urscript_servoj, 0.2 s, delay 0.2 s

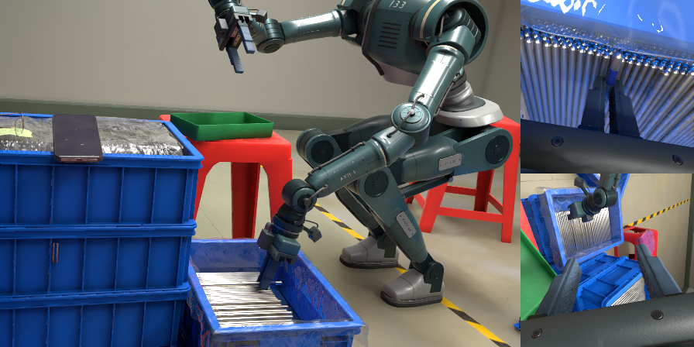R joints 71 7 -52 65 -86 78 -139, 541 95 661, -9 76 -64, -8 64 77, 60. L joints 38 30 -52 36 58 -45 -3, 539 381 213, 26 -1 -97, 7 100 1, 7. Torso joints 9. Camera 1072 1542 817, -38 -89 -27, -93 35 13
servoj([1.2407, 0.1232, -0.9083, 1.1344, -1.5026, 1.3610, -2.4189]) # right
rq_move(117) # right
servoj([0.6681, 0.5178, -0.9087, 0.6368, 1.0093, -0.7789, -0.0601]) # left
rq_move(240) # left
set_torso([0.009])

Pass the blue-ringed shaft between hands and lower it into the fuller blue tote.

servoj([1.2407, 0.1227, -0.9082, 1.1328, -1.5022, 1.3613, -2.4201]) # right
servoj([0.6794, 0.4768, -0.9001, 0.5480, 1.0273, -0.7445, -0.1157]) # left
rq_move(255) # left
